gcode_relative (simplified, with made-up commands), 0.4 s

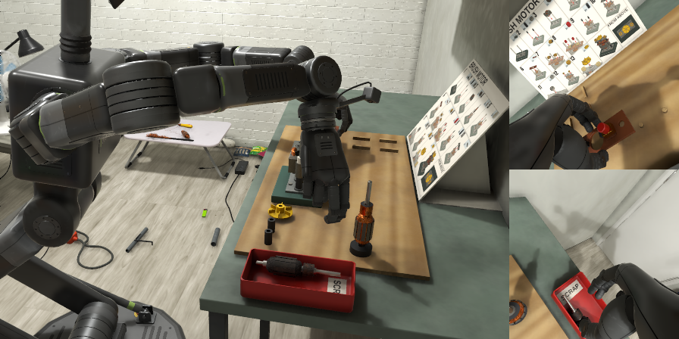R 581 -322 158, 0 16 -99, 18 -97 -16, 40, tips 15 20 124, 24 74 125, 7 74 125, -10 40 66, -22 40 59. L 669 265 68, 3 0 -100, -98 19 -3, 33, tips 14 -21 124, 24 -68 126, 6 -69 124, -10 -43 56, -22 -42 51. Base. Camera 452 -1085 601, 0 90 -44, 100 1 2

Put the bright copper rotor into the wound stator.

T1 G91 G1 X20.0 Y15.7 Z26.9 A-2.2 B-0.9 C15.7 S39.5
T2 G91 G1 X0.0 Y0.0 Z0.0 A0.0 B0.0 C0.0 S17.7
